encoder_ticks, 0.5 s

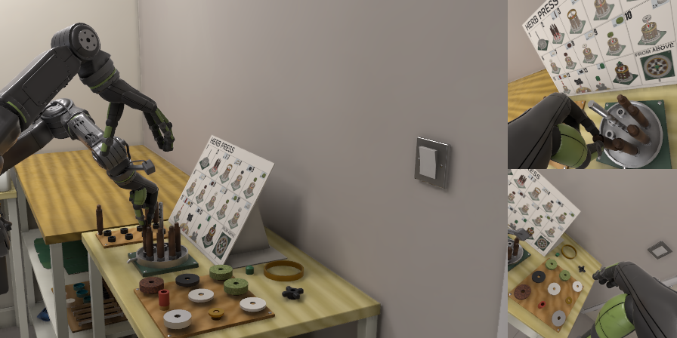R joints 14 127 33 100 -56 89 -152, 321 -330 370, 0 0 -100, 100 0 0, 96, tips 15 -12 123, 21 106 124, 4 106 125, -13 107 122, -28 104 102. L joints 118 5 -100 97 84 -97 118, 454 -22 108, 0 0 -100, -87 -50 0, 2, tips 15 -33 124, 17 -55 125, 7 -45 63, -10 -43 56, -22 -42 51. Torso joints 291. Base. Camera -75 -1425 614, 50 83 -24, 86 -52 0
2210,3496,2428,3184,1415,3062,315,96,15,-12,123,21,106,124,4,106,125,-13,107,122,-28,104,102,3389,2109,905,3157,3004,942,3392,2,15,-33,124,17,-55,125,7,-45,63,-10,-43,56,-22,-42,51,291,0,0,2048

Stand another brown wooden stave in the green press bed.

2210,3496,2428,3184,1414,3062,315,96,15,-12,123,21,106,124,4,106,125,-13,107,122,-28,104,102,3382,2110,899,3163,2997,946,3399,0,17,-44,121,18,-44,121,7,-45,63,-11,-43,55,-22,-42,51,291,0,0,2048
